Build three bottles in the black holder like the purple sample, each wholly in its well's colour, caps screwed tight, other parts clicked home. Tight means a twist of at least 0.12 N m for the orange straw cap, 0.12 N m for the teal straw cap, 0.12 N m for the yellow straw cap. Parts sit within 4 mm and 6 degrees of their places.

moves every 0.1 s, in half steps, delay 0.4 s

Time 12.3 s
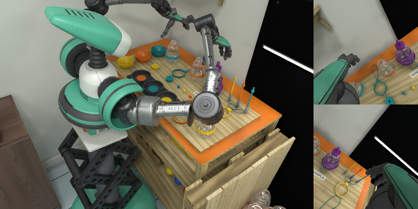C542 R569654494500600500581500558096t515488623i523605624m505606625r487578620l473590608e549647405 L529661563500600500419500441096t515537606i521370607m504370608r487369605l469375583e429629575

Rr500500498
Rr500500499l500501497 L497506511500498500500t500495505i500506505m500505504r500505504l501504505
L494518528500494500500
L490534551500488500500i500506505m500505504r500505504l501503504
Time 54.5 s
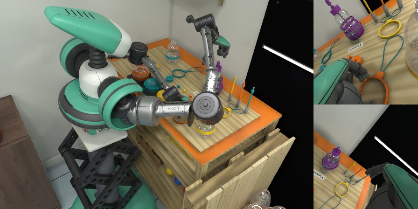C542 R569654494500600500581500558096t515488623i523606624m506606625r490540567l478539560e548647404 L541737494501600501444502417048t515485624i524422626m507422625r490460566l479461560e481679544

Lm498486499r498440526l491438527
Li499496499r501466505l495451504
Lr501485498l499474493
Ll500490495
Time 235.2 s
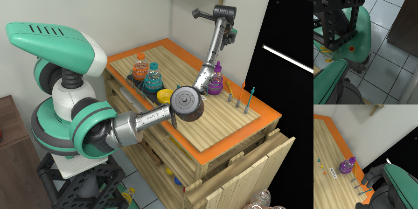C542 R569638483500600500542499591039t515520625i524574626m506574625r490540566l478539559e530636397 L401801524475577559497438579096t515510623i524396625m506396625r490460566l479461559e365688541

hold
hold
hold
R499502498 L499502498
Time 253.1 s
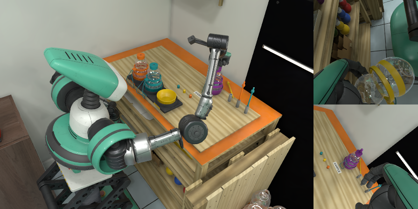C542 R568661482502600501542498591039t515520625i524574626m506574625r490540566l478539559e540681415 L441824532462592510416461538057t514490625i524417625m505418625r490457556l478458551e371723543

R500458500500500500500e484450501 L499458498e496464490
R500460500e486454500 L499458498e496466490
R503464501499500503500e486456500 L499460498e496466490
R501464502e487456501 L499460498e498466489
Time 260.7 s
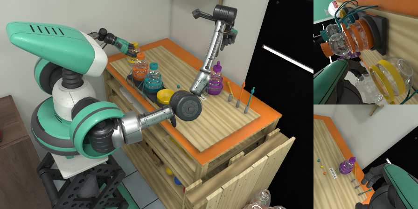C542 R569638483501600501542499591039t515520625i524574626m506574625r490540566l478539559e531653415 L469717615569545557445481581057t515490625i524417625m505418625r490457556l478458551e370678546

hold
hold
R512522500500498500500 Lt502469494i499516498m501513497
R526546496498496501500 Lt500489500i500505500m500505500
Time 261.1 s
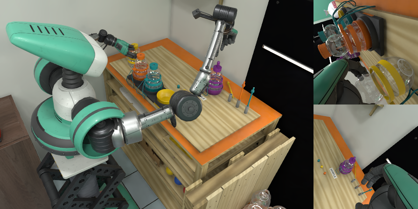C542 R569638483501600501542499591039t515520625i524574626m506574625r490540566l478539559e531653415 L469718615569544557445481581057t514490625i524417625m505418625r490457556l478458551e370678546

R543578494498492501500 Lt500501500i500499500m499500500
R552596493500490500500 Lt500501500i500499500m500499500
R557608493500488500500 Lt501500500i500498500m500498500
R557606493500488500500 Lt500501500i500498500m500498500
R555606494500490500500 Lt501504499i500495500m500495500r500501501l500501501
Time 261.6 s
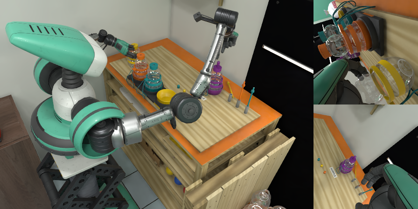C542 R571642483500600500541499591039t515520625i524574626m506574625r490540566l478539559e532656414 L468718615569544557445481581058t514491625i524417625m506417625r490457556l478458551e370678546

R555604494500490500500 L499498498t501509499i500490500m501489500r500502504
R551596494500490500500 L493488493t501507500i500492500m501491500l501502505
R543582494500492500500 L483476485502500499500t501502500i500497500m501497500r500501507l501501504
R530560495501494497500 L469460477t500498501i500502500m500502500l501501506
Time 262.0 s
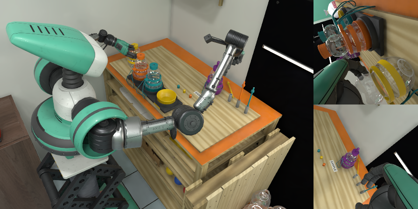C542 R582662481500600500533500594039t515520625i524574626m506574625r490540566l478539559e534667411 L469718615569544557445481581065t514494625i524414626m505415625r490457556l478458551e370678546

R519538497501496497500 L461452468499500503500t500497500i500503500r500500504
R510518496 L460446459490500511500r500500502l501501503
R503506498 L463446452479498520500
L468452449470496531500l500500501e483448485
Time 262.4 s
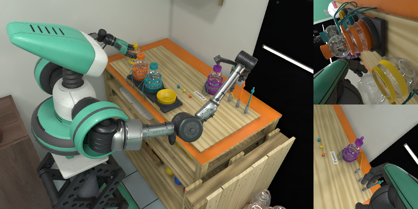C542 R592682480499600499527501596039t515520625i524574626m506574625r490540566l478539559e534674409 L467716614569544558445480581082t515502624i524405626m506405626r490459561l478460555e367676546

L473460449464496537500
L476466451462494541500
L477470453460494542500e515500509
L476470454462492541500e519498512
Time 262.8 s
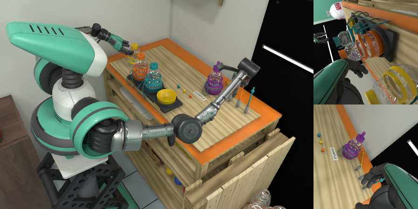C542 R595687479500600500525500597039t515520625i524574626m506574625r490540566l478539559e533675409 L460708607567549556445481582076t515499624i524408626m506407626r490460565l479461559e360659542

L475472457462492538500e526476512
L477472456462492538500
L479472452461494539500
L483472454464494537500
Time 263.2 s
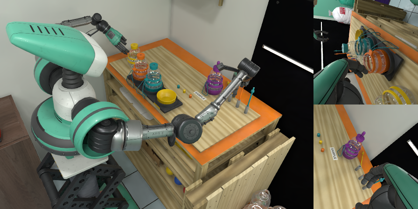C542 R595687479500600500525500597039t515520625i524574626m506574625r490540566l478539559e533676409 L454700595546579541446488583076t515499624i524408626m506407626r490460566l478461560e360655542

R500500500 L487476461468496532500e536464505
L489484471474496523500e525484506
L490490480482498516500e517490504
L494494490491498508500
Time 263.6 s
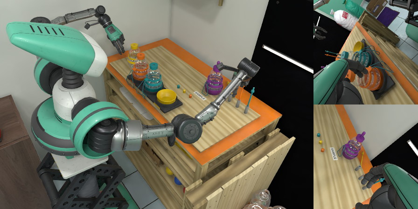C542 R595687479500600500525500597039t515520625i524574626m506574625r490540566l478539559e533676409 L448695585520596519444495583076t515499624i524408626m506407626r490460566l478461560e366647543

hold
L499498498
hold
hold
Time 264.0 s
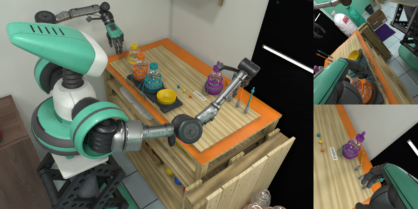C542 R595687479500600500525500597039t515520625i524574626m506574625r490540566l478539559e533675409 L446692578503600502442500582076t515499624i524408626m506407626r490460566l478461560e372641544

hold
hold
L498500501
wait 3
B501500500
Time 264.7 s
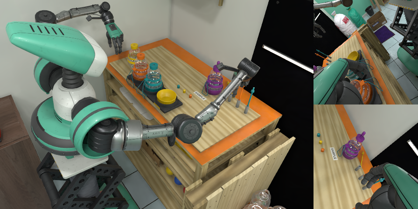C542 R595687479500600500525500597039t515520625i524574626m506574625r490540566l478539559e533675409 L445692577500600500442500581076t515499624i524408626m506407626r490460566l478461560e372641544

B505502500
L500500500 B511505500
B519508500
L504504507498500501500 B525510500
L504504507 B531512500
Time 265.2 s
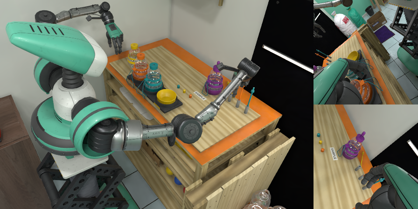C542 R595687480500600500525500597039t515520625i524574626m506574625r490540566l478539559e533675409 L445692577501600500442500581076t515499624i524408626m506407626r490460566l478461560e372641544

B535514500
B538515500
B539516499
B539516499
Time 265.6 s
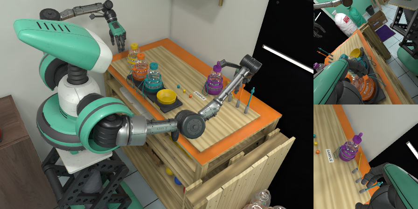C542 R600687487501600500525500597039t515520625i524574626m506574625r490540566l478539559e537675415 L449692585500600500442500581076t515499624i524408626m506407626r490460566l478461560e376641550

B538516500
B536514500
B532513500
B526510500
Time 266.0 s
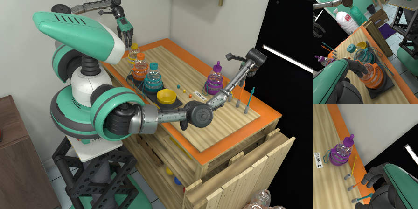C542 R609687501500600500525500597039t515520625i524574626m506574625r490540566l478539559e546675428 L459692599500600500442500581076t515499624i524408626m506407626r490460566l478461560e385641564

B520508500
B514505500
hold
hold
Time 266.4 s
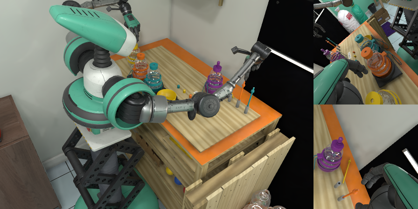C542 R617688514500600500525500597039t515520625i524574626m506574625r490540566l478539559e554675442 L467692612500600499442501581076t515499624i524408626m506407626r490460566l478461560e394641577

hold
hold
hold
hold
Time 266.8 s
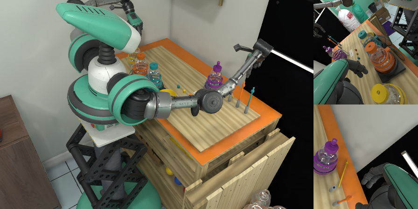C542 R620688518500600499525501597039t515520625i524574626m506574625r490540566l478539559e558675447 L470692616500600499442501581076t515499624i524408626m506407626r490460566l478461560e397641583

hold
hold
hold
hold
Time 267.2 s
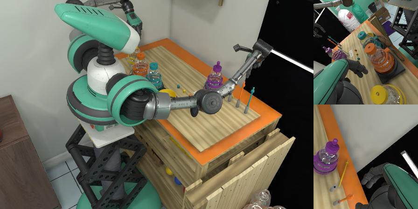C542 R620687517500600500525500597039t515520625i524574626m506574625r490540566l478539559e558675447 L469692616500600500442500581076t515499624i524408626m506407626r490460566l478461560e397641583

hold
L497500502
L492498503500498500500
L489496505500496500500
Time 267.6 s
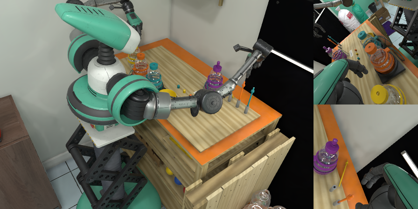C542 R620687518500600500525500597039t515520625i524574626m506574625r490540566l478539559e558675447 L469692616500600500442500581076t515499624i524408626m506407626r490460566l478461560e397641583

L484494505499494498500e487502494
L478496507499492498500e484502493
L476496508499492498500e479506492
L476496508499492498500e476512492
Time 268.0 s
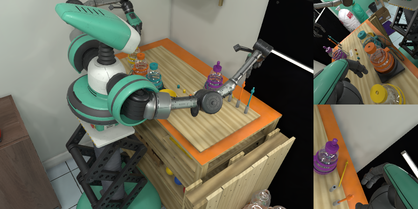C542 R620687518500600500525500597039t515520625i524574626m506574625r490540566l478539559e558675447 L469692616500600500441500581076t515499624i524408626m506407626r490460566l478461560e397641583

L474496507498490497500e477512493
L471500506496490498500e476516492
L473500505496490498500e476516492
L476502503496490498500e477520493
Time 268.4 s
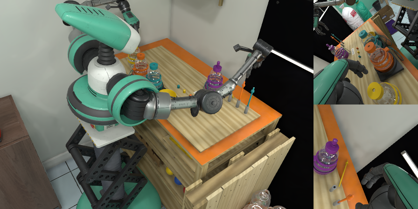C542 R620687518500600500525500597039t515520625i524574626m506574625r490540566l478539559e558676447 L464691618502600499437502578076t515499624i524408626m506407626r490460566l478461560e393642582

L479504501495490496500e477524493
L481506500492492495500e481528496
L486510497492494495500e485532498
L494510494492494495500e488534500
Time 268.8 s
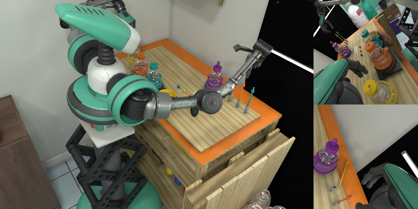C542 R620687518500600500525500597039t515520625i524574626m506574625r490540566l478539559e558675447 L459691619504600497432505573076t515499624i524408626m506407626r490460566l478461560e388645580

L502510492492496495500e490534499
L508510490492498495500e498532504
L513510487492500495500e503534508
L519508486492502495500e505534508
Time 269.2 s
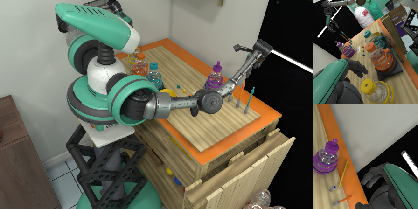C542 R620687518500600500525500597039t515520625i524574626m506574625r490540566l478539559e558675447 L456692619508599493428511568076t515499624i524408626m506407626r490460566l478461560e384651579

L527502483495504496500e510528512
L532502483496506498500
L535498480496508498500
L538492481497510499500
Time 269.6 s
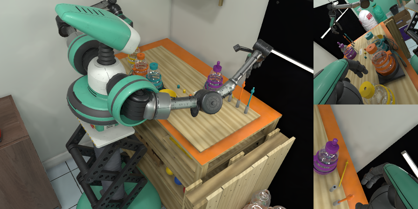C542 R620687518500600500525500597039t515520625i524574626m506574625r490540566l478539559e558676447 L458695616512598487427517566076t515499624i524408626m506407626r490460566l478461560e383658580

L539490480500510500500e528518518
L540486482501510502500e530512517
L539480480504508502500e528502515
L538480481505508504500e528500515
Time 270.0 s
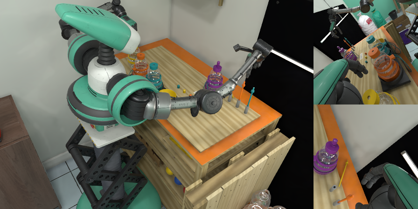C542 R620687518500600500525500597039t515520625i524574626m506574625r490540566l478539559e558676447 L464695613513598483431521569076t515499624i524408626m506407626r490460566l478461560e386663582

L533478481507508503500e526490515
Re502500499 L530476484508508505500e522476509
L528474485508508505500e521476511
L525472487509508504500e520478509
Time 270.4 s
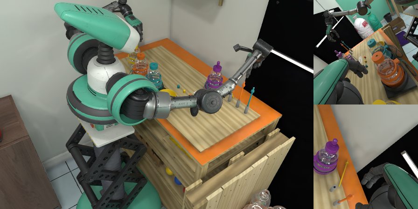C542 R620687518500600500525500597039t515520625i524574626m506574625r490540566l478539559e558675447 L471692609511598484435519573076t515499624i524408626m506407626r490460566l478461560e392666585

L521474489510506505500e519482507
Re501498502 L516474492510504505500e517478504
L514478491508504505500e515482502
L510480494508502505500e513484501
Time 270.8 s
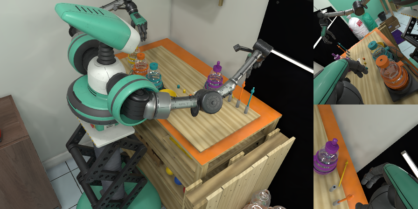C542 R620688518500600500525500597039t515520625i524574626m506574625r490540566l478539559e558675447 L478687606506599488439513578076t515499624i524408626m506407626r490460566l478461560e397663587

L508482495508502505500e509484499
L507484496507502503500e506484498
L502488496506500501500e504486500
L503490498
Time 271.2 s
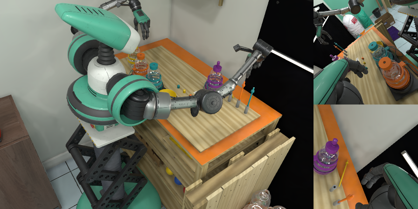C542 R620688518500600500525500597039t515520625i524574626m506574625r490540566l478539559e558675447 L481683604503600494441507581076t515499624i524408626m506407626r490460566l478461560e401659588

L502494499503500501500
hold
hold
hold
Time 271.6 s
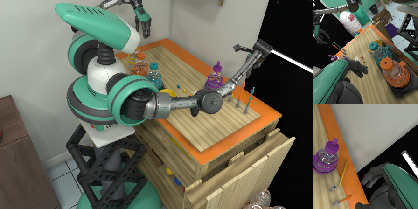C542 R620688518500600500525500597039t515520625i524574626m506574625r490540566l478539559e558675447 L482680604500600499442501581076t515499624i524408626m506407626r490460566l478461560e402656588

Re504494491
Re508484479 L500498500
Re510476470
Re508474471
R500498500e507472474
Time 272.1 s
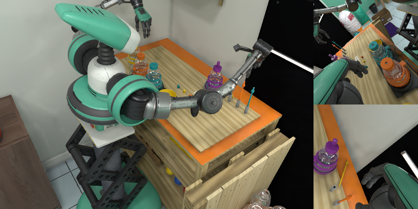C542 R620687518500600500525500597039t515520625i524574626m506574625r490540566l478539559e558675447 L483680604500600500442500581076t515499624i524408626m506407626r490460566l478461560e403655588

Re506470475
Re504470476
Re502466477
Re502466480
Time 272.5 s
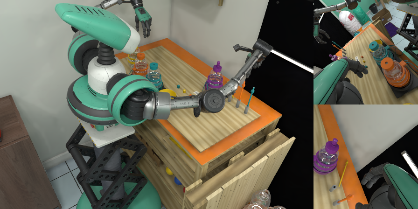C542 R620687518500600499525500597039t515520625i524574626m506574625r490540566l478539559e559671442 L483679604500600500442500581076t515499624i524408626m506407626r490460566l478461560e403655588

R499498498e501468483
Re499466484
Re499468491
Re498470494
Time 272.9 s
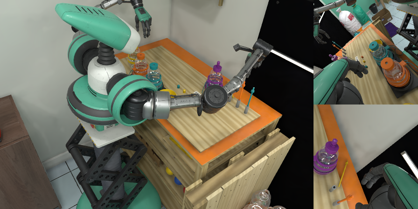C542 R620687518500600499525500597039t515520625i524574626m506574625r490540566l478539559e561665438 L483679604500600500442500581076t515499624i524408626m506407626r490460566l478461560e403655588

hold
hold
hold
L488510510t500497500i500501500m500501500
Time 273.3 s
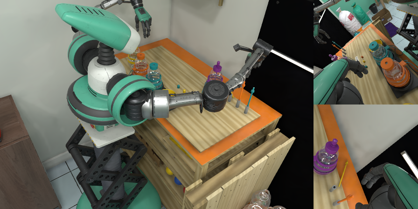C542 R620687518500600500525500597039t515520625i524574626m506574625r490540566l478539559e561658435 L483679604500600500442500581076t515499624i524408626m506407626r490460566l478461560e403655588

L474522523i500499500
L458536538t500488500i500505500m500505499r500500499l501500499
L450544548t500498500i500501500m500502500r500500501l501500500
L452548547t500493500i500503500m500504500r501500500
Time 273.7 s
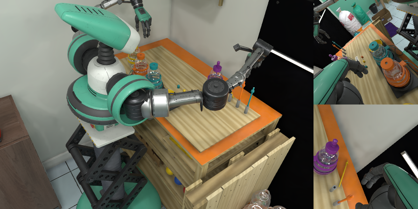C542 R620687518500600500525500597039t515520625i524574626m506574625r490540566l478539559e560656434 L483679604500600500442500581076t515499624i524408626m506407626r490460566l478461560e403655588

L458546538t500504500m500501500r500500501
R500500500 L474538523501502502500
L486528511
L495514503
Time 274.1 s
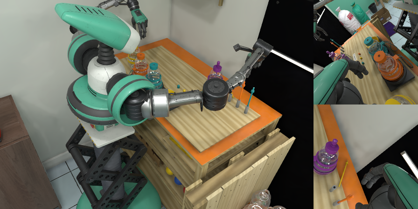C542 R620687518500600500525500597039t515520625i524574626m506574625r490540566l478539559e560656434 L476686610500600500442501581065t515491624i524411626m506411625r490460565l479461559e399658587

L498504501
hold
hold
hold
